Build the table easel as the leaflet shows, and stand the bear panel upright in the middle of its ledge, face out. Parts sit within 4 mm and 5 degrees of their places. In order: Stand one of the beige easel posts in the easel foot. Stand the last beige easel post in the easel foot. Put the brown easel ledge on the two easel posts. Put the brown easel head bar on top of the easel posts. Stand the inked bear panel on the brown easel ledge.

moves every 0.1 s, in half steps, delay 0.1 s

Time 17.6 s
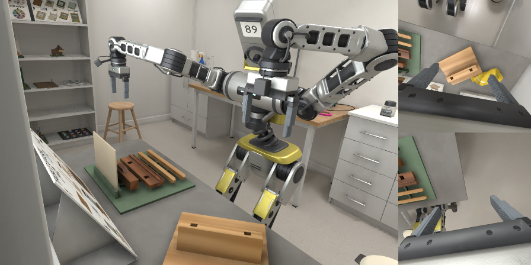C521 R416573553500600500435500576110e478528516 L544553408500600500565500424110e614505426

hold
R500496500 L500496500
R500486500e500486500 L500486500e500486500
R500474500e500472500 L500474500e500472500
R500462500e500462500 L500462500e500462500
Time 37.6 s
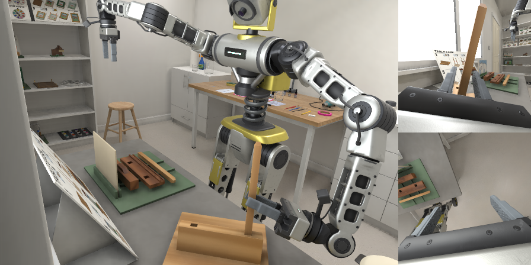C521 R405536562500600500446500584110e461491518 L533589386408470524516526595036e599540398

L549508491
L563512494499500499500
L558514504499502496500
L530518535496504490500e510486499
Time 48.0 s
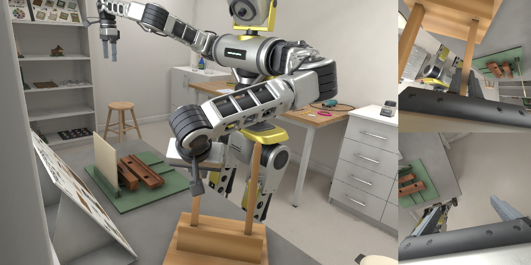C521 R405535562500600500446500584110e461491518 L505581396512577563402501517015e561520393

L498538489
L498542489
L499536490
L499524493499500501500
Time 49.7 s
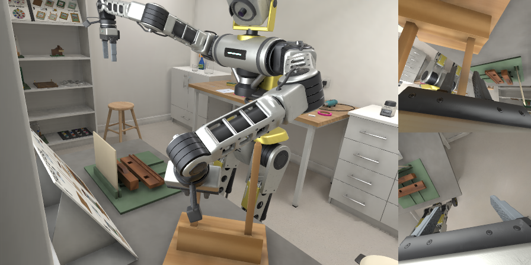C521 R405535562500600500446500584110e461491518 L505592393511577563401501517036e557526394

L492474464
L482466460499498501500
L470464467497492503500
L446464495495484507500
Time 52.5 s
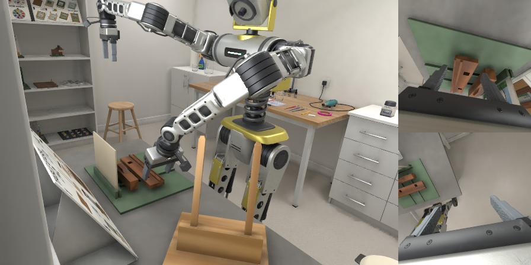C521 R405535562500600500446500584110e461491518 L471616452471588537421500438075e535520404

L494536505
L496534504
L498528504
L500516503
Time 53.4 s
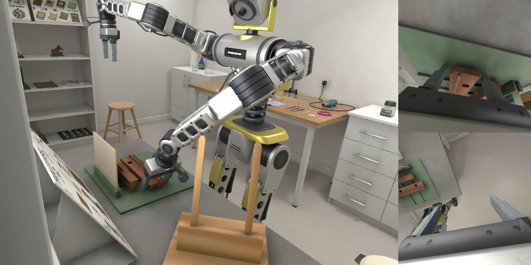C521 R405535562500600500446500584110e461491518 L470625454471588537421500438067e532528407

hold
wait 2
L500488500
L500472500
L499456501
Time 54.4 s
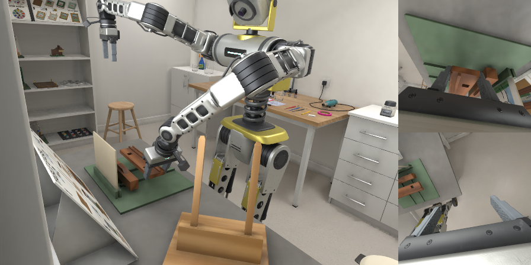C521 R405535562500600500446500584110e461491518 L470614454472589536421500438056e533520405

L500494500e494490503
Le499496501
hold
hold
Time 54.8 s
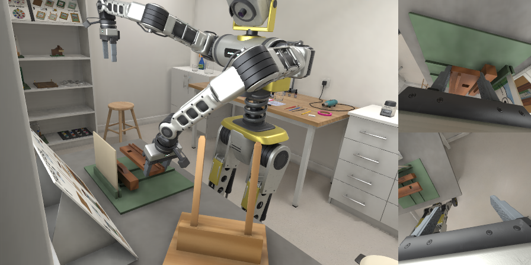C521 R405536562500600500446500584110e461491518 L470613454472589537421500438056e533517405

hold
L504488499496506504500
L511474498491514505500
L520464495486520505500e507464496
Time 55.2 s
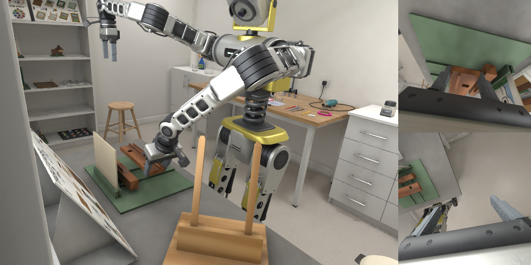C521 R405536562500600500446500584110e461491518 L470612453471589536420499440056e533516405

L526464493481526506500e515466492
L527466491481530506500e525478486
L527470491483532502500e529496482
L524470491483532502500e523492487
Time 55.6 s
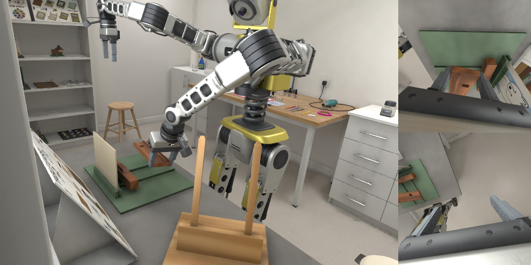C521 R405536562500600500446500584110e461491518 L475604452474592529411489457056e536509404

L524474491484532501500
L523476490485534498500
L523476490486534497500
L523478487487534495500
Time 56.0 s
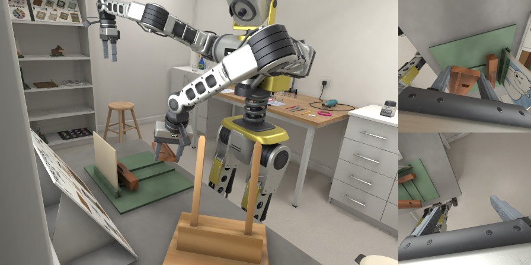C521 R405536562500600500446500584110e461491518 L480598450481596522403485482056e539506402

L522480485487534495500
L522480485489532494500
L522480485489532494500
L518480484490534492500
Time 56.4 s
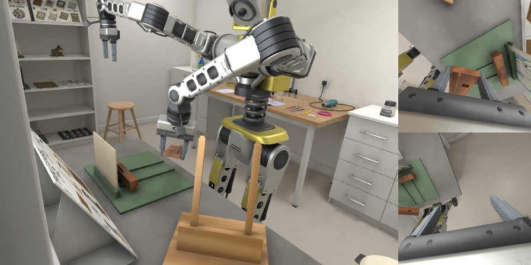C521 R405536562500600500446500584110e461491518 L485594447490598516401488509056e541502402

L516480482492534491500
L516478482492534491500
L516476482492534491500
L516476482493534490500
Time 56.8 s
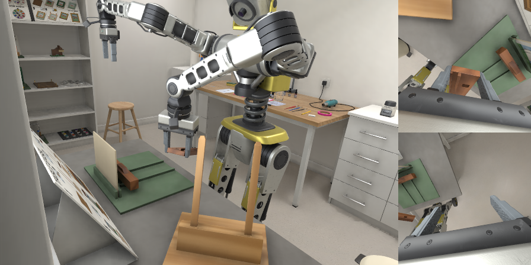C521 R405536562500600500446500584110e461491518 L489590443499599511406496535056e542499402

L515476481492534488500
L514474479494534487500
L512470481495534488500e494482508
L512470481495534488500
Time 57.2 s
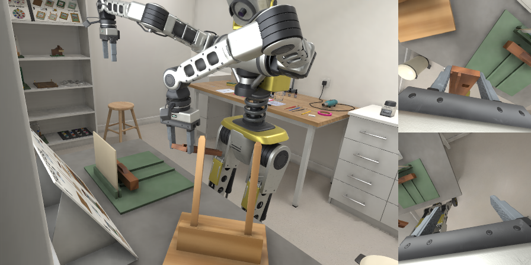C521 R405536562500600500446500584110e461491518 L493584439510599503419506558056e542497403

L511468479495534486500
L510466478495532486500
L508464476496532487500
L510464475496534484500
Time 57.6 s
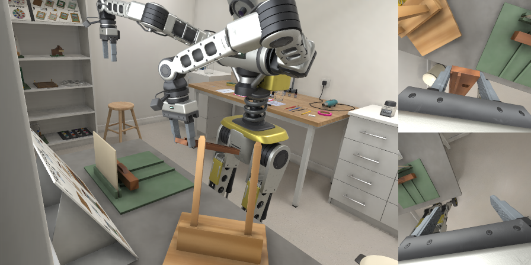C521 R405536562500600500446500584110e461490517 L495577434519598496437516576056e541493404

L507462472496534484500
L506460468498532483500
L506458465498532483500
L505458461498532483500
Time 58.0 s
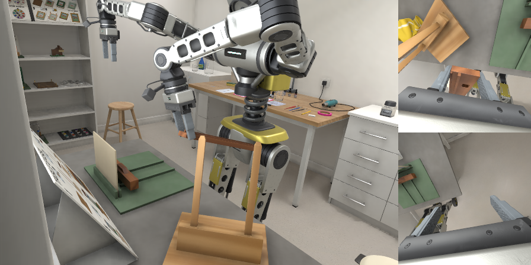C521 R405536562500600500446500584110e461490517 L497569428528595487461523589056e541490405

L502460455498532483500
L501460445499532482500
L499460436501532480500
L498462426502532482500
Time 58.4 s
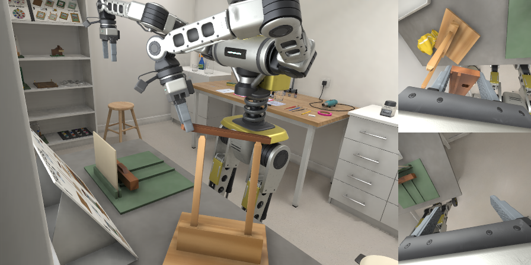C521 R405536562500600500446500584110e461490517 L497560418536591479487528595056e542488406

L498468423502530482500
L497480438501526486500
L498492459499518490500e496496504
L498498480499510496500
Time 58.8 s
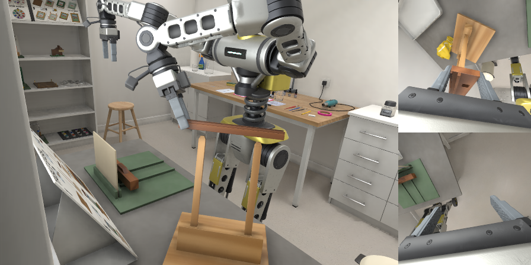C521 R405535562500600500446500584110e461490517 L497553403542586471512526596056e542488406

hold
hold
L501500501499500499500
hold
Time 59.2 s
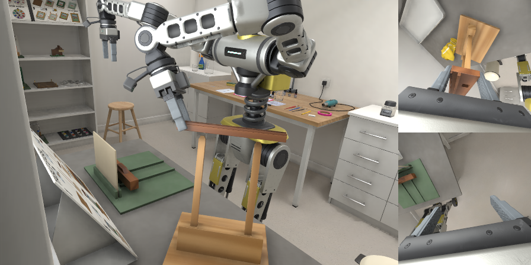C521 R405536562500600500446500584110e461490517 L496553400542586469516526595056e542487406

L501504499500500497500
L500514494
L499520493500498497500
L500520494
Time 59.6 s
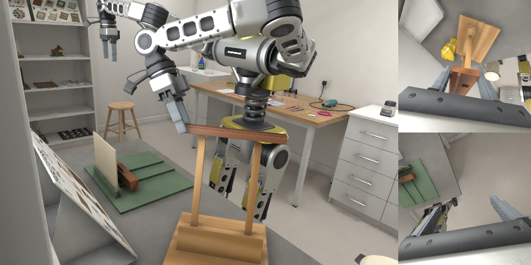C521 R405536562500600500446500584110e461490517 L496555400542585469517526595056e542488406

L500518494
L500520494
L499528493
L498536489
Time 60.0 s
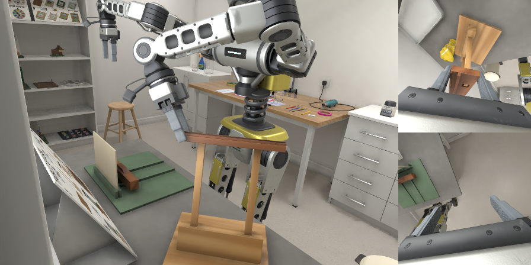C521 R405535562500600500446500584110e461490517 L496560398543585470516526595056e541490406

L498550486
L497568481
L497578479
L497580479
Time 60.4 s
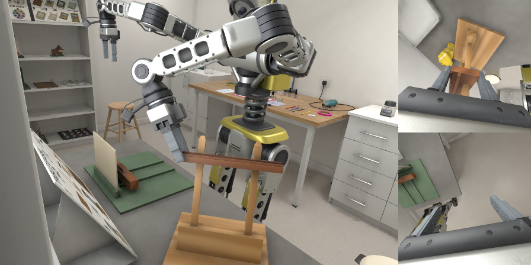C521 R405535562500600500446500584110e461490517 L496573395543585470516526595056e538497405

L497580479e487560495
L495582477
L497582476
L495580477e489564502
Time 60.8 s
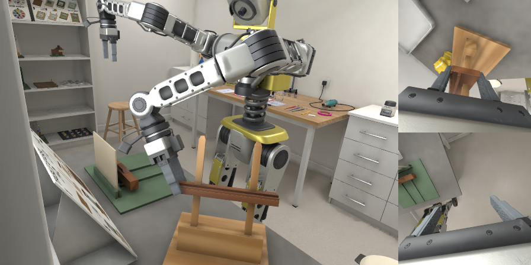C521 R405535562500600500446500584110e461490517 L495591390543585470516526595056e535509404

L497574481e490564507
L498566483
L496550487
L499534490
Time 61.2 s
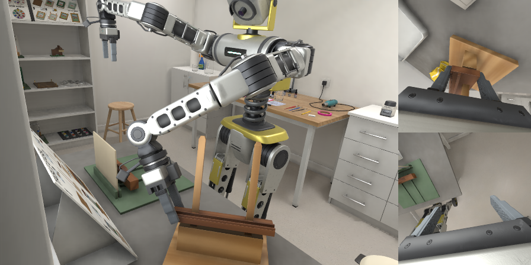C521 R405535562500600500446500584110e461490518 L494606386543585470516526595056e533521406

L499516496
L500504497
hold
hold
L501502499500500500524
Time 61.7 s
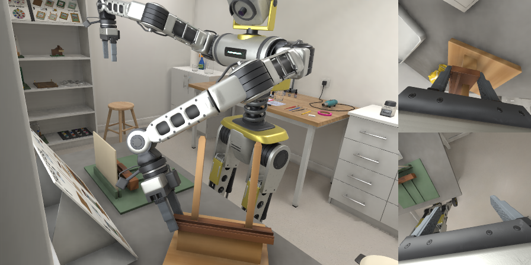C521 R405535562500600500446500584110e461490517 L494609385543585469516526595056e531525407

hold
hold
hold
hold
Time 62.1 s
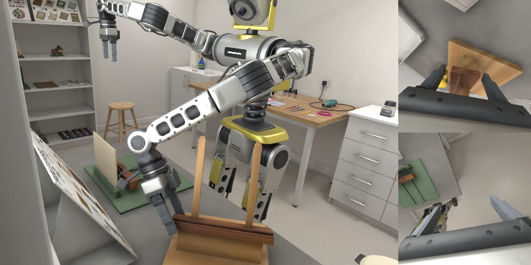C521 R405536562500600500446500584110e461490517 L494609385543585469516526595080e532525407

hold
L488480508
L478460517
L473454530500496503500
L476464539500488503500
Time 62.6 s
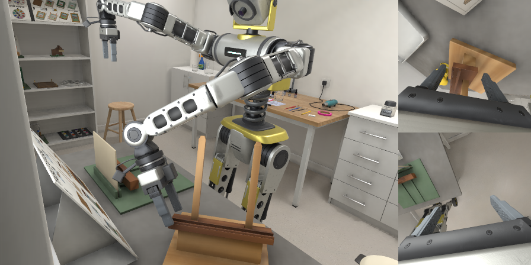C521 R405535562500600500446500584110e461490517 L491604387543585470516526595080e531523407

L478478544498476504500
L484490547497468506500
L485496549498464507500
L485498546498464507500
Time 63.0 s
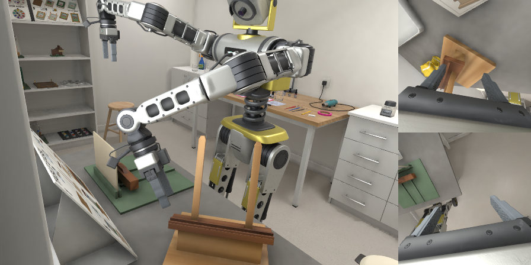C521 R405536562500600500446500584110e461490517 L487600397545586476497528596080e528521410

L484500547497464508500
L484502547497462508500
L482502546497462508500
L482502546497464508500
